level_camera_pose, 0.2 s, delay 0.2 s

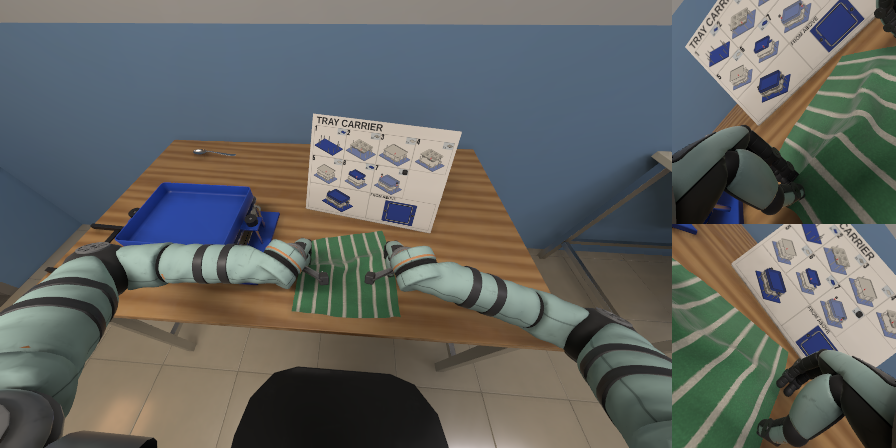R 135 535 287, 1 100 3, 8 -3 100, 38, tips 12 14 104, 18 65 105, 4 64 105. L -83 533 295, 0 100 2, -8 2 -100, 0, tips 13 -25 104, 17 -37 104, 6 -37 105. Base. Head 4 44. Camera 582, -1 78 62, 100 1 0
R534634322501600503508497600038t500500500i500500500m500500500 L479633324500600502492502400000t500500500i500500500m500500500 B500500500 E500500

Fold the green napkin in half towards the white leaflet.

R532637324501600504503496600038i500501501 Lt502483495i498511494m498505497 E499500
